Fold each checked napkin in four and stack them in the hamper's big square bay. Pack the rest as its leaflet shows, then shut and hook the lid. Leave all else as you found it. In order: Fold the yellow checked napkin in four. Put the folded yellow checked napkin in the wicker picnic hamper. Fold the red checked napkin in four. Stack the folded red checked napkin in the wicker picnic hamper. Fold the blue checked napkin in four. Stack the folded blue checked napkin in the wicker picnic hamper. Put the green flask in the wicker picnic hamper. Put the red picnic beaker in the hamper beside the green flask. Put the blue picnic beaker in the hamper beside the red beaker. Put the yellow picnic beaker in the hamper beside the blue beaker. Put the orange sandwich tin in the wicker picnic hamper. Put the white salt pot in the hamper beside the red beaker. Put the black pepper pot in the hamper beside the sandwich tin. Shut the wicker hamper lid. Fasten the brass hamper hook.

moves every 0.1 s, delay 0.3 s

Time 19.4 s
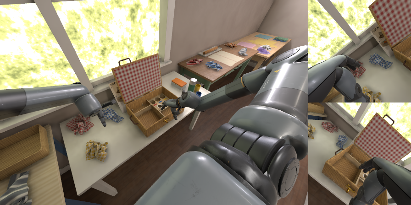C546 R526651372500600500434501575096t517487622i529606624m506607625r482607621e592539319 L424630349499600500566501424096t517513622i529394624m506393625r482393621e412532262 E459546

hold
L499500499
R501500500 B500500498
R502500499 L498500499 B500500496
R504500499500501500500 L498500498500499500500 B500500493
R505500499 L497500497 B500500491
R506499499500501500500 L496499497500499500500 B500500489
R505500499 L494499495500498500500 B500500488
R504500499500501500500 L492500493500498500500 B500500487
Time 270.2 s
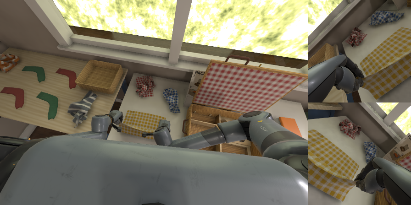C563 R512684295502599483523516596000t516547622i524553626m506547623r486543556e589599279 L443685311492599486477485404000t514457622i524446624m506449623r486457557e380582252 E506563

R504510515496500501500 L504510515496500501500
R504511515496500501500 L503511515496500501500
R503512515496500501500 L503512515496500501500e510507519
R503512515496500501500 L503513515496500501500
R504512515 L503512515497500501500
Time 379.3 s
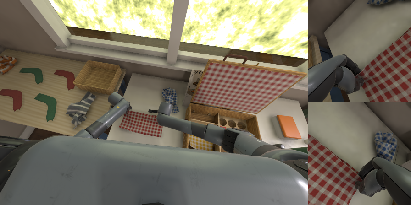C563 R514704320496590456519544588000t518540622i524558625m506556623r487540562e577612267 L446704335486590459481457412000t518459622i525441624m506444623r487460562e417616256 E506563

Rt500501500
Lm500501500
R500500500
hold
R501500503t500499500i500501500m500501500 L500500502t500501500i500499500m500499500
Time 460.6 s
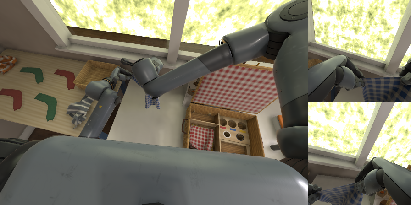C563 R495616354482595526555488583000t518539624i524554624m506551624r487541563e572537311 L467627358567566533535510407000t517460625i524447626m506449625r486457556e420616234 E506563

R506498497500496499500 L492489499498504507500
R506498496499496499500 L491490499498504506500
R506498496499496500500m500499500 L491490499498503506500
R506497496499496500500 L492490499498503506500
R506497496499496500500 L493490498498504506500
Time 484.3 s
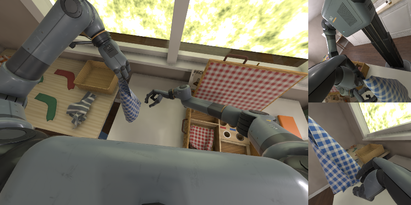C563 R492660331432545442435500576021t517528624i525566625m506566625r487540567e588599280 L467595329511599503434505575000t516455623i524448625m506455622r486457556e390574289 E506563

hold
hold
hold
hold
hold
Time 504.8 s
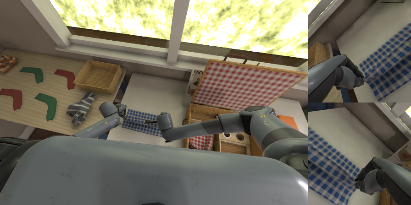C563 R514690308498596473522527594000t516543623i524552625m506549624r486543556e589596283 L445690324489596475478473406000t516455623i524447626m506455622r486457556e396603245 E506563

R504511514498500501500 L503511514498500501500
R504511514497500501500 L504511514498500500500
R503511514497500501500 L504511514498500500500
R503512514 L503512514497500501500
R504512514498500500500 L503513514497500501500
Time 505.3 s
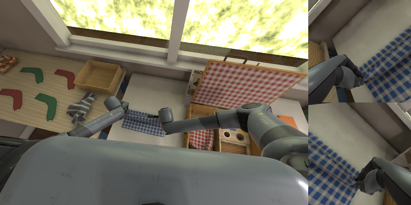C563 R515696315498595468522532592000t516543623i524552625m506549624r486543556e586595285 L447696331488595470478468408000t516455623i524447626m506455622r486457556e401607254 E506563

R503511513497500501500 L503512513498500501500
R502507509i498479490 L502507508
hold
hold
hold
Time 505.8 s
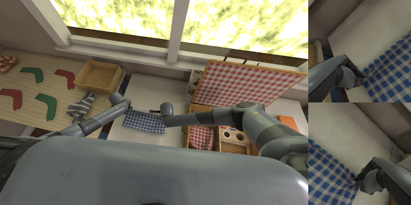C563 R517703322496593463521537590000t516543623i524552625m506550624r486543556e582596286 L449703338487593465479463410000t516455623i524447626m506455622r486457556e408610263 E506563

L500500500
hold
hold
R500500502498501500500 L500500503498500500500
R500500503496501501500 L501500505496501501500
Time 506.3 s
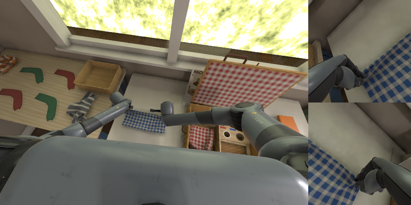C563 R517703323496593463521537590000t516543623i524552625m506550624r486543556e582597287 L449703339486593465479463410000t516455623i524447626m506455622r486457556e409610264 E506563

R500501504496500501500 L502501506495501501500
R501501504496500501500t505532483 L501501505496501501500i498521490m500510493
R501500502t504523489i499486494m500491494r500499502 Lt504477488i499514494m500504496r500501502
R501500500499500500500t502504497i500502500m500503498r500499505 L500500500499500500500t502497497i500502498m500493501r500502506
Rt501491500i501507499m500510500r500498509 Lt501512500i501493499m500487502r500501507
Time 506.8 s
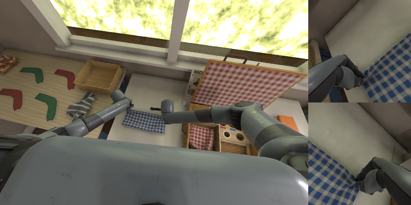C563 R517704324495591459521541589000t516543623i524552625m506550624r486543556e581596288 L450704341485591461478458412000t516455623i524447626m506455622r486457556e411610268 E506563

Rt501488501i501509499m500511501r500498508 Lt501515501i501490500m500486503r500500507
R500500501t500487502i501507498m500510501r500499505 Lt500516502i501492499r500501505
Rt500494501i500504500m500504501r500500502 Lt500508501i500496500
Rt500499500 Lt500501500i500500499r500501502
Ri500499500m500499500 Li500501500
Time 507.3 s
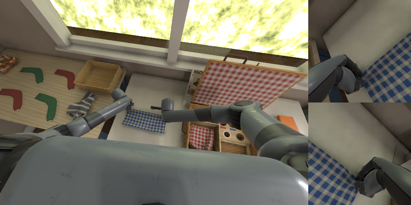C563 R518704325494590457521544588005t517537623i525558625m506558624r487540564e580596288 L450704341485590459478456413003t517462623i525441625m506443624r487459563e411610270 E506563

Ri500499500
Li500501500
L500500501
R501500501t499499500i500501500m500501500 Lt499501500i500499500m500499500
R501500504501500500500 L502499504501500500500i500499500
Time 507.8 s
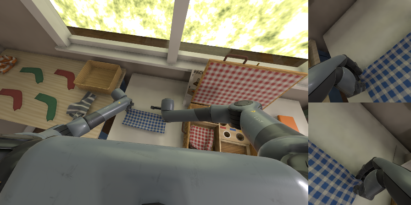C563 R518704325494590457521544588014t517532623i525562624m506562625r487540566e580596288 L450704341485590459478456413013t517468623i525438624m506439625r487460567e411610269 E506563

R502499507 L502499506502500500500
R502499509502500499500 L503500509502500500500
R503500512502500499500t500499500i500501500m500501500e497497505 L503500512502500499500t500501500i500499500m500499500
R503500513503500499500 L503500514503500499500
R503499514504500499500 L503499514504500499500m500499500
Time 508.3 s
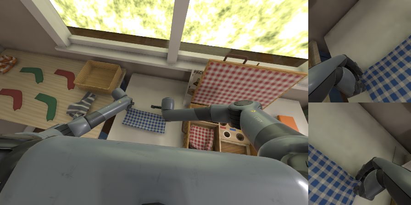C563 R518704327495590458521542588015t516531623i525563625m506563625r487540566e580596288 L450704343485591460478458412015t516469623i525438624m506438625r487460567e412610270 E506563

R503499512505500499500 L503499513504500499500e502498506
R503498512505500499500t500497500i500503500m500503500 L504498512505500499500t500503500i500497500m500497500
R503494511505500499500t500495500i500505500m500505500 L503493511506500499500t500505500i500495500m500495500
R502488510506500499500m500504500 L502488510506500498500
R502482508507500498500i500502500 L501483508506500498500
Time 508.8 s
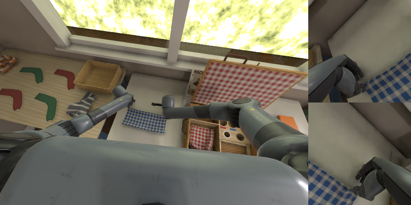C563 R520703334497593464522535591017t516530623i525564625m506564625r487540566e579595289 L452703351487593466478464409016t516470624i525437624m506437625r487460567e414610273 E506563

R502478505506500498500t500498500i500502500m500502500 L501478505507500499500t500502500i500498500m500498500
R500474501506500499500t500493500i501507500m500507500e513488503 L500473501507500499500t500507500i501493500m500493500
R499471497506500499500t500492500i501508500m500508500 L500471496506500498500t500508500i501493500m500492500
R499469493506500498500 L498469493506500498500m500494500
R498468492506500498500i500502500m500502500 L498469491506500498500
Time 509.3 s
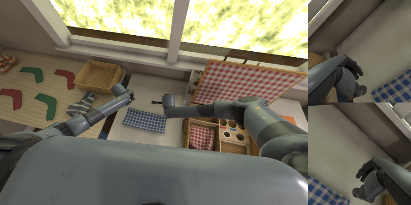C563 R521695339499597475523524594028t516525623i526569625m506569625r487540566e582593290 L453695356489597478477476406027t516475623i526431625m506431625r487460567e411609271 E506563

R497474491506500498500 L498474491506500499500i500499500
R497482490506499499500t501498500i500502500m500502500e507495500 L498482491506501499500t501502500i500498500m500499500
R497492489504493500500t501493500i501507500m500507500 L498491492504506498500t501507500i501493500m500493500
R497498490502487500500t500490500i501510500m500510500 L500498493501511498500t500510500i501490500m500490500
R496501490501485501500 L501500494500514498500
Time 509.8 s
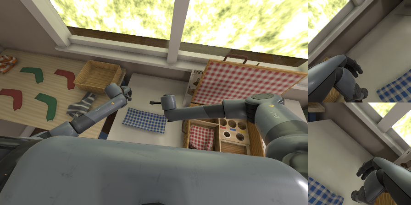C563 R520679336502599487523512596042t516518623i526576625m506576625r487540566e590587290 L452679352492599490476488404041t516482623i526424625m506424625r487460567e402606262 E506563

R494501490501484501500t500495500 L501500494500514498500
R493501489501484501500 L501500493501514498500t500502500
R492500488501484502500e505493501 L502500493501514498500
R490500487501484502500 L503500493500514498500
R489500487501484501500 L504500493500514498500
